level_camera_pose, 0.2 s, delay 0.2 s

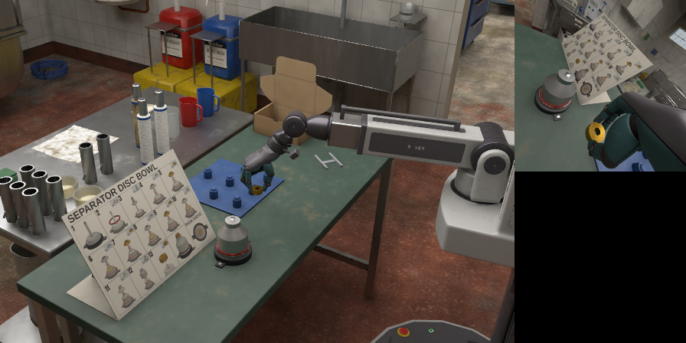R 10 931 1488, 0 100 0, -99 0 -13, 24, tips 15 27 122, 24 67 123, 7 66 122, -8 28 64, -17 31 57. Base. Camera 1077, 1 51 86, 100 -1 0
R502733622500600500401500487024t500500500i500500500m500500500r500500500l500500500 B500500500

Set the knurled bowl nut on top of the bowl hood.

R492729601500600500410500457010t502518494i499489498m500494498r500500499l501500502
